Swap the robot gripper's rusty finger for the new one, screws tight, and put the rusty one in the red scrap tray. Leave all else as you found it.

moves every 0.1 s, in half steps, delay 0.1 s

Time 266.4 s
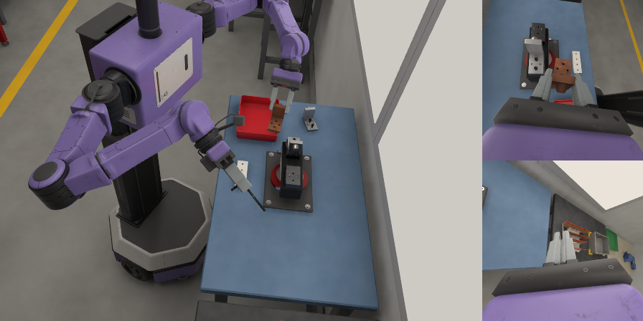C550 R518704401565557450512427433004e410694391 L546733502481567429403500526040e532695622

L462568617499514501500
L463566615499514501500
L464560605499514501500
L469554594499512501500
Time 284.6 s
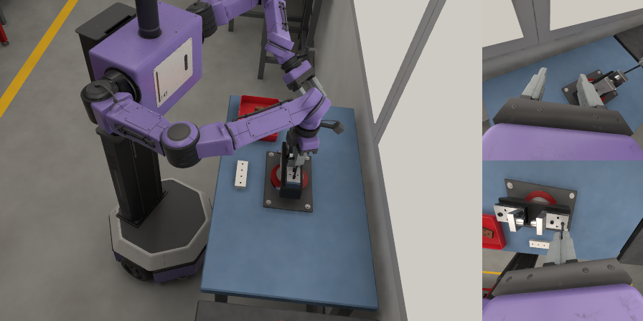C550 R557730447501600500515500401004e478687420 L578724506562557446435500424060e534690618

R501502501501644501500
R501502501501644501500e498466509
R501502501500644503500
R501502501499644501500e498470511
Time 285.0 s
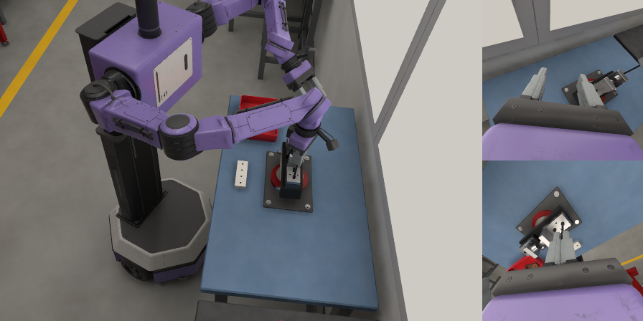C550 R557730447501600500437501422005e477681421 L578724506562557446435500424060e534690618

R501502501500644500500
R500502500500644500500
R500502500500644500500
R501502499501644501500e498464520
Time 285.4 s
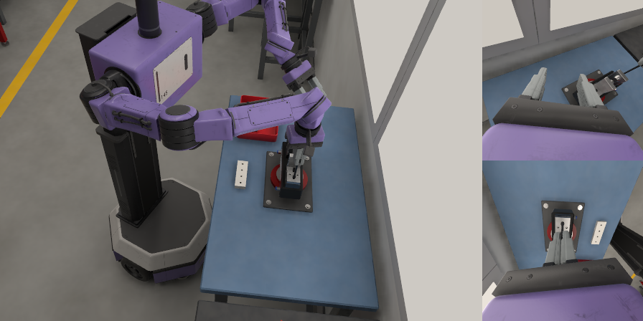C550 R557730447501600500400501496005e477675423 L578724506562557446435500424060e534690618

R501502499500644503500
R501502499500644503500e501472523
R501502499499644501500
R500502497500644500500
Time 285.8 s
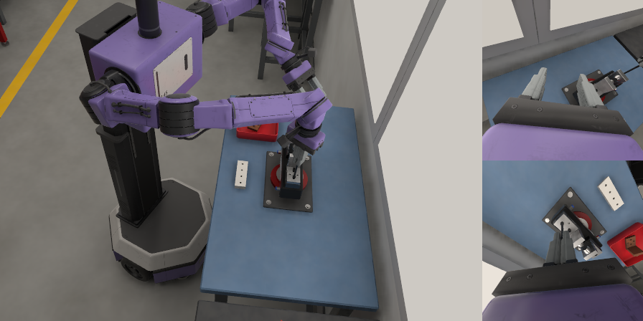C550 R558730447500600500431500572005e476669427 L578724506562557446435500424060e534690618

R500502497500644500500e498472523
R500502497501644501500
R499502499500644503500
R499502499500644503500
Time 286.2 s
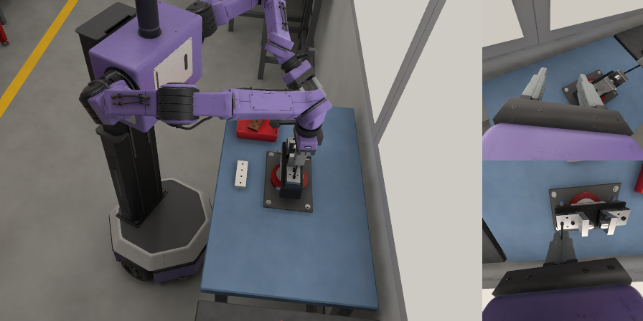C550 R558730447501600500508500600005e476664431 L578724506562557446435500424060e534690618

R497502500499644501500e500474533
R497502500499644501500
R497502500500644500500
R499502499501636501500
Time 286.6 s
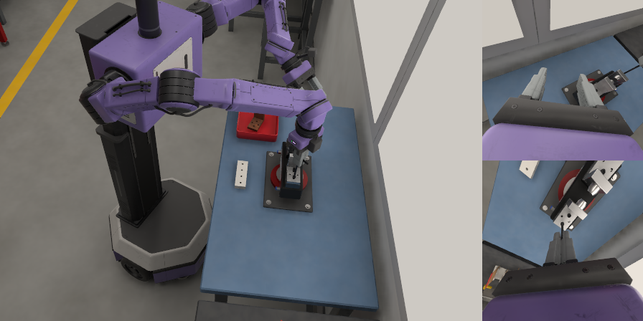C550 R558730446500600500580500560005e476659436 L578724506562557446435500424060e534690618

R499502499500596500500
R500502500500552500500
hold
R500502500
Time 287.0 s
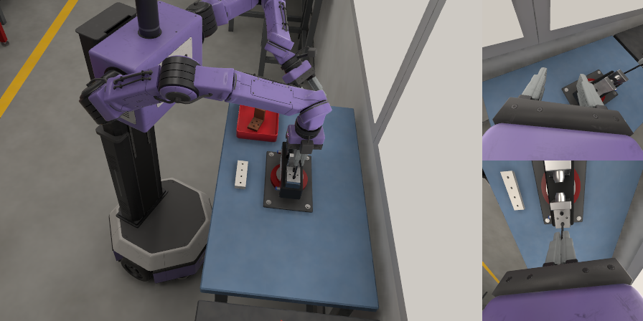C550 R558730446500600500600500501004e476656442 L578724506562557446435500424060e534690618

hold
hold
R500494500500492500500
R500488500500478500500
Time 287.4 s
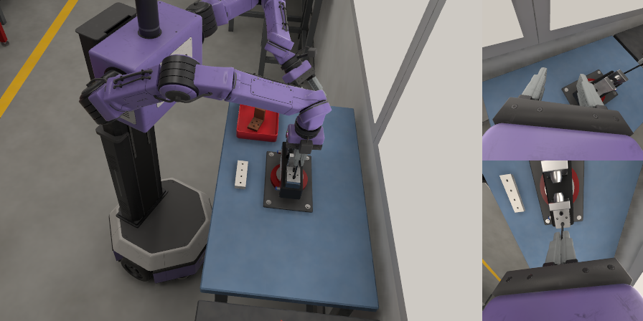C550 R558730446500600500600500499004e476655442 L578724506562557446435500424060e534690618

R500488500500438500500e497508479
R500492500500396500500e500518467
R500498500500364500500e502526462
R503498500500354500500
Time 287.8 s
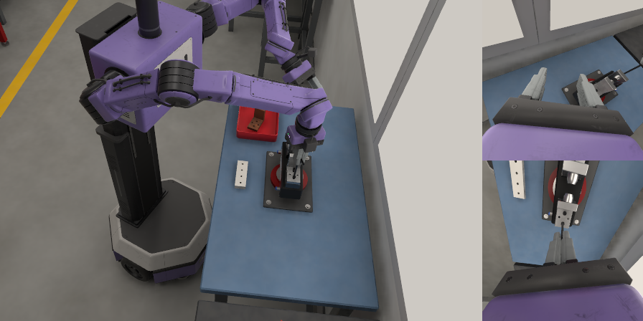C550 R558729446500600500593500538004e476656439 L578724506562557446435500424060e534690618

R501500501500350500500e502530464
R500500503500350500500
R500500503500350500500
R499500501500350500500e504534469
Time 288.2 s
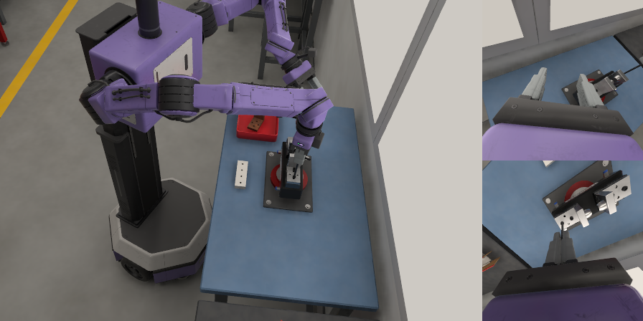C550 R558729447500600500530500595004e476661433 L578724506562557446435500424060e534690618

R499500501500348500500
R500500500499348499500
R499500501500348500500e502538474
R499500501500350500500
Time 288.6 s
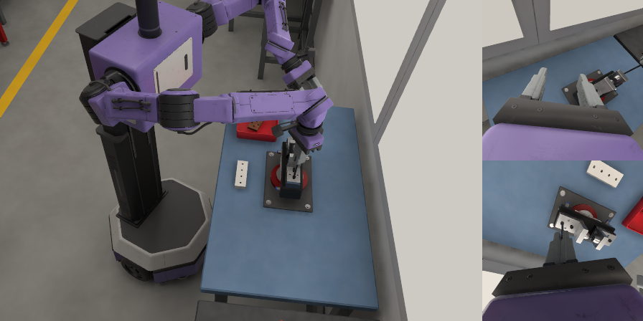C550 R558729447500600500445500583004e476667428 L578724506562557446435500424060e534690618

R499502501500350500500
R499500499500350500500e500538479
R497502500500348500500
R497500500500348500500
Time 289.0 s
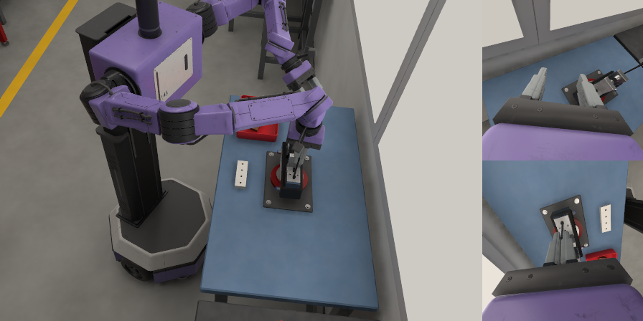C550 R558729447500600500400500510004e477673425 L578724506562557446435500424060e534690618

R499500499500348500500e501540484
R499500499501348499500
R499502499501350499500e502546486
R499502499500350500500
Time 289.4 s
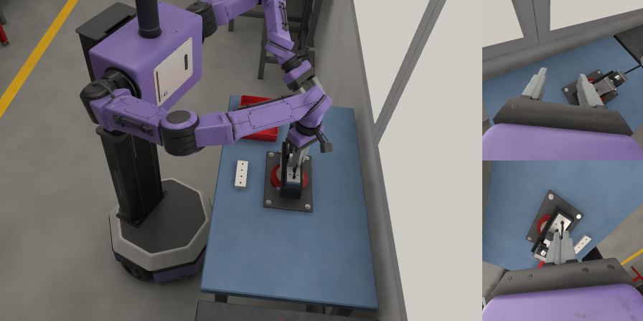C550 R557729447500600500430500429004e477679422 L578724506562557446435500424060e534690618

R500500497500350500500e503542494
R500500497500348500500
R500500497500348500500e504542498
R499502499500356500500
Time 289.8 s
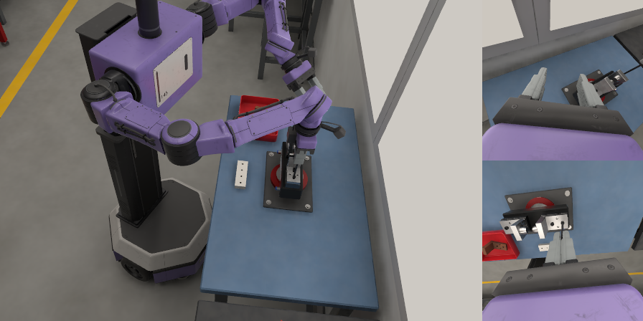C550 R557729446500600500511500401004e478686421 L578724506562557446435500424060e534690618

R500506500500398500500
R500510500500454500500
R500510500500532500500e497502497
R500510500500594500500e497484497
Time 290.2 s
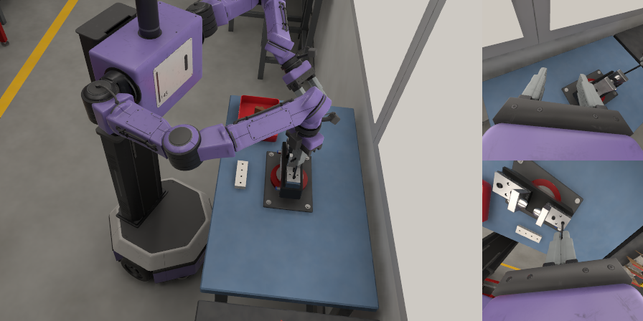C550 R557729446500600500560500420004e479691421 L578724506562557446435500424060e534690618

R500510500500634500500e493472496
R500510500501650501500e496466499
R501510501501656501500e496464502
R501510501500656503500e493464505
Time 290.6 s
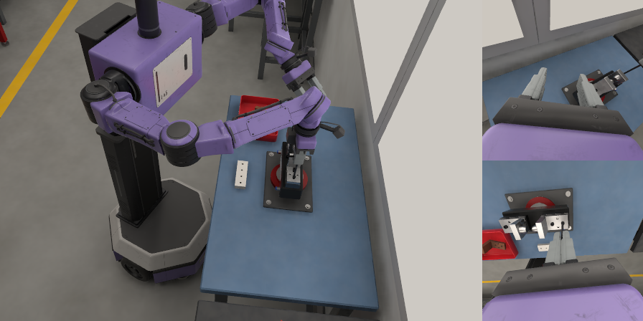C550 R557729447501600500491500400004e478687420 L577724506562557446435500424060e534690618

R501510501499656501500e498462509
R501510501499656501500e495462509
R500510500499656501500e496464510
R500510500501656501500e498464511
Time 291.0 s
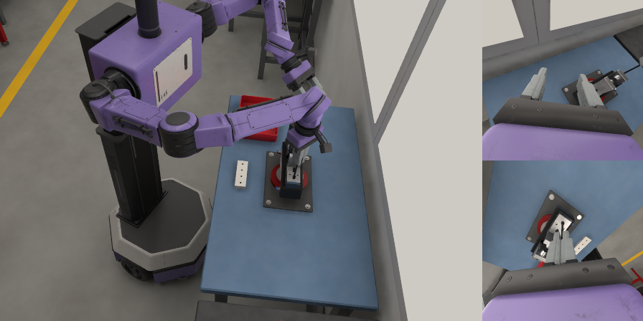C550 R557729447501600500417500445005e477680421 L577724506562557446435500424060e534690618

R501510499501656501500e498464514
R501510499501656501500e500464518
R501510499500656503500e500464521
R501510499500656503500e500464524
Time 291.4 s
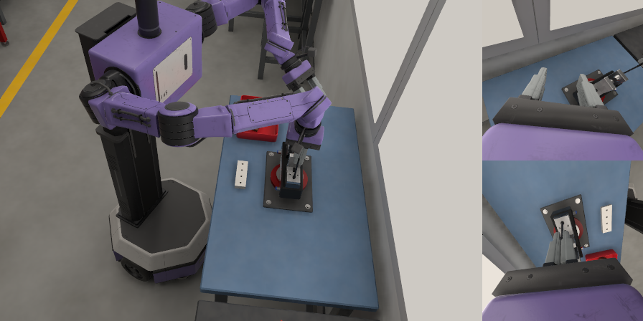C550 R558729447501600500405501531005e477674423 L577724506562557446435500424060e534690618

R501510499500656503500e500466524
R500510497500658503500e500466527
R500510497501658501500e500468527
R500510497501656501500e500468530
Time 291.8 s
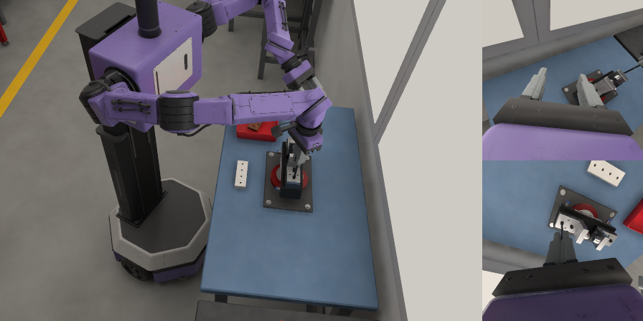C550 R558730447500600499465501594005e476668427 L578724506562557446435500424060e534690618

R500502497500656500500e499468531
R500502497500656500500
R497502497500656500500
R497502497501654501500e499470534
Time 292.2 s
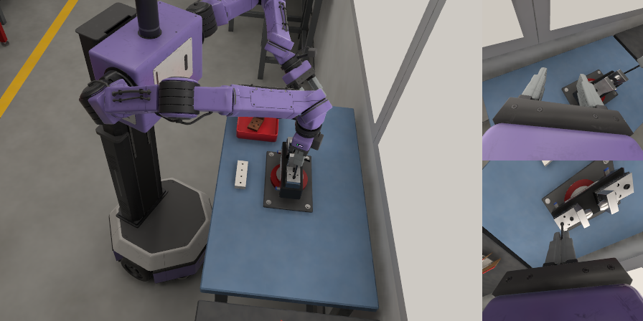C550 R558730447500600500552500585005e476662432 L578724506562557446435500424060e534690618

R497502497501654501500
R499502499500646500500
R499502499500604500500
R499502499499556501500
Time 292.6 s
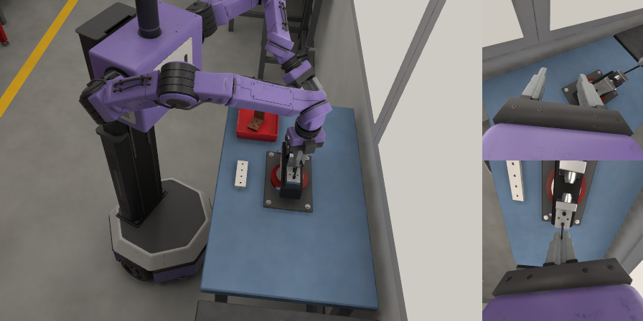C550 R558730446500600501599500514005e476657439 L578724506562557446435500424060e534690618

hold
hold
R499502499500500500500
hold
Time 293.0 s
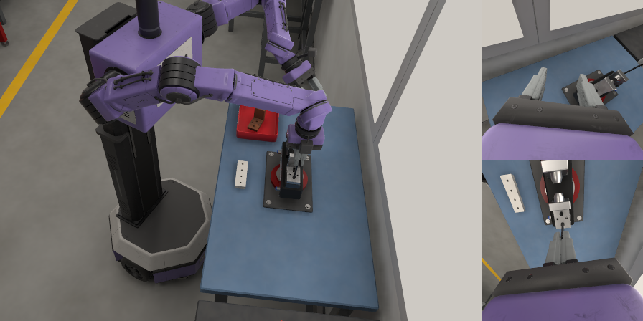C550 R558730446500600500600500499004e476656441 L578724506562557446435500424060e534690618

hold
hold
R501494499499494501500
R501488499499480501500
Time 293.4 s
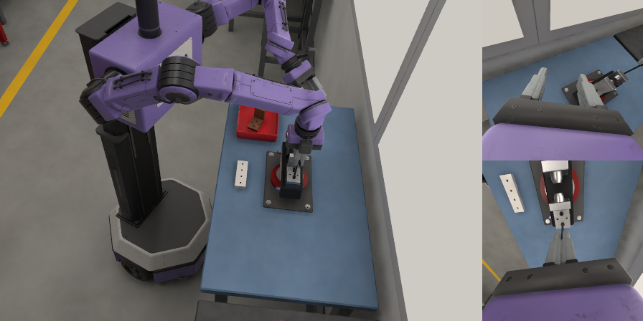C550 R557730446500600500600500499004e476656441 L578724506562557446435500424060e534690618

R500486500500440500500e499510480
R500490500500396500500e498518466
R500496500500364500500e499526459
R501500499500352500500
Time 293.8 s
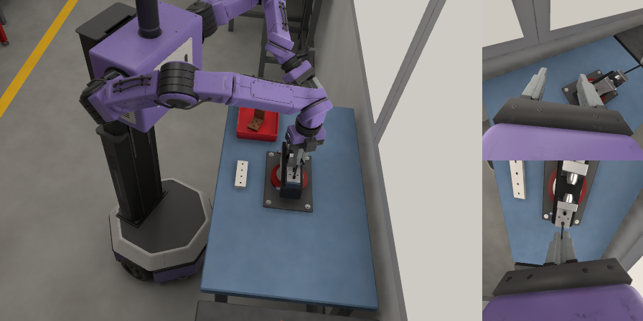C550 R558729447500600500593500537004e476657439 L578724506562557446435500424060e534690618

R503502500500350500500
R501502501500350500500e503532467
R500500503500350500500
R499500501500350500500
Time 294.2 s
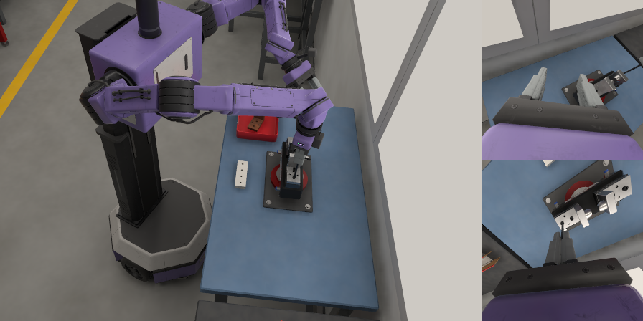C550 R558729447500600500530500595004e476662433 L578724506562557446435500424060e534690618

R499500501500348500500e503536470
R499500501500348500500
R499500501500348500500
R499500501500350500500e502538477
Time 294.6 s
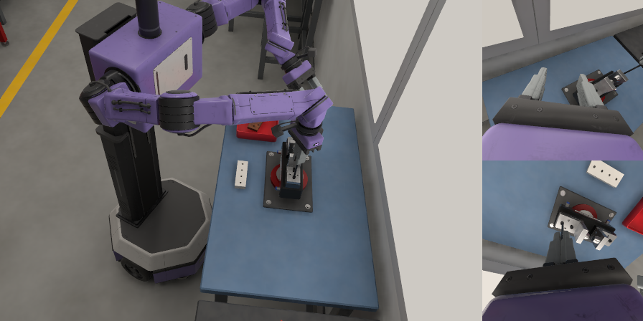C550 R558729447500600500445500583004e476668428 L578724506562557446435500424060e534690618

R499502501500350500500
R497502500500350500500
R499500499500348500500e505540483
R499500499500348500500
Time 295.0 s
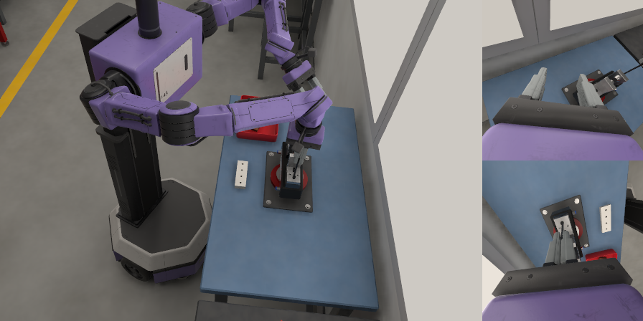C550 R557729447500600500400500510004e477674424 L578724506562557446435500424060e534690618

R499500499500348500500
R499500499500350500500e501540487
R499500499500350500500
R499502499500350500500
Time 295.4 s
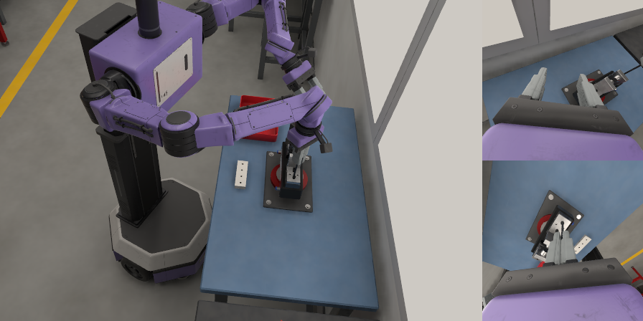C550 R557729447500600500430500429004e477680422 L578724506562557446435500424060e534690618

R499502499500348500500e507544495
R499502499500348500500
R500500497500348500500
R500502497500356500500e509540502
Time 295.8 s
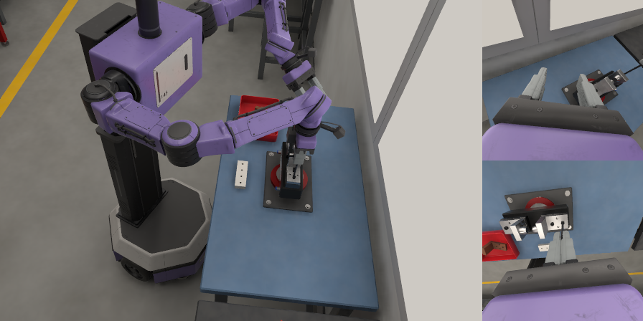C550 R557729447500600500511500401004e478687421 L578724506562557446435500424060e534690618

R500506500500398500500
R500512500500454500500
R500510500500532500500
R500510500500594500500
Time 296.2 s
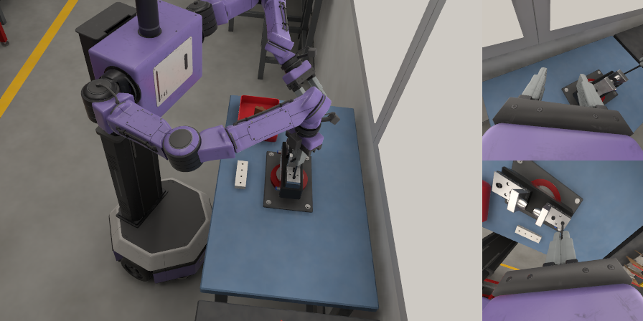C550 R557730446500600500560500420004e479692421 L578724506562557446435500424060e534690618

R500510500501636501500e494470497
R500510500501650501500e497468500
R501510501501654501500e496470502
R501510501500656500500e493464502
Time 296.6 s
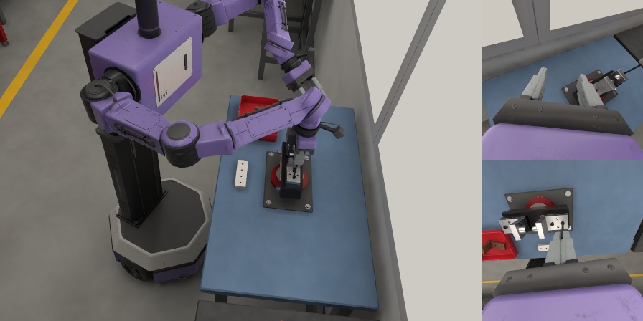C550 R557730447501600500491500400005e478688420 L577724506562557446435500424060e534690618

R501510501500656500500e497464506
R501510501501656501500e496462507
R501510501501656501500e498460511
R503510500501658501500e496460513
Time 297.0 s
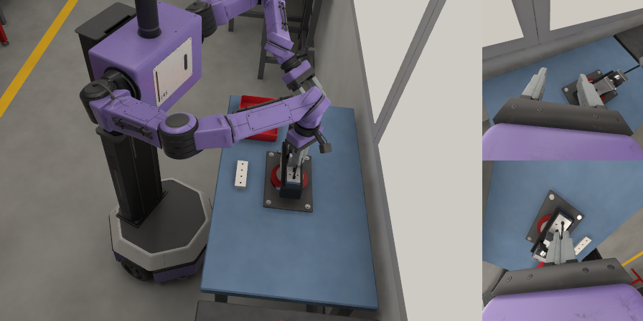C550 R557730447501600500417501445005e477681421 L577724506562557446435500424060e534690618

R501510499500658503500e499466516
R501510499501656501500
R501510499500656503500
R501510499500656503500e497464521
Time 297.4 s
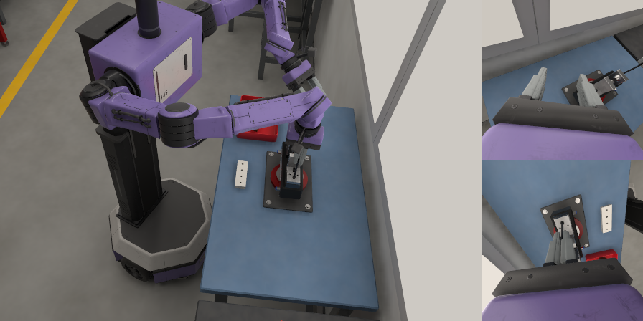C550 R558730447501600500405501531005e477675423 L578724506562557446435500424060e534690618

R501510496500656503500e500466524
R501510496500656503500e498470523
R500510497500656503500e498468526
R498510496500658503500e499468528
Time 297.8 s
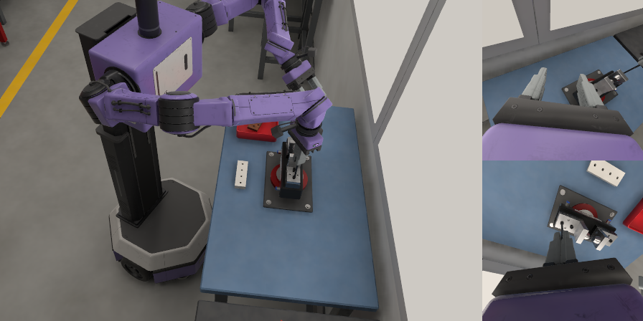C550 R558730447501600500465500594005e476668427 L578724506562557446435500424060e534690618

R498510496501656501500e500468530
R498510496501656501500e499470531
R499510499501656501500e500470533
R499510499501658501500e500472535
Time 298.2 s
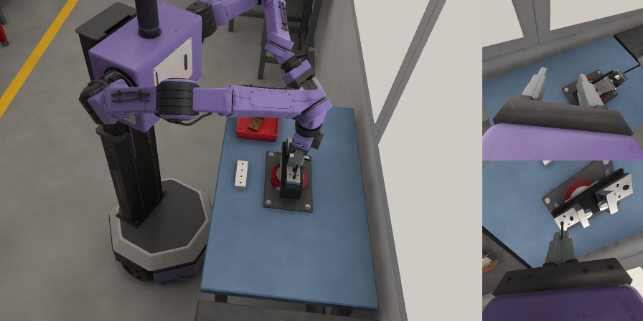C550 R558730447501600500551500586005e476663432 L577724506562557446435500424060e534690618

R499510499501658501500e502474537
R499510499501648501500e502476537
R500508497501606501500
R500508497501558501500
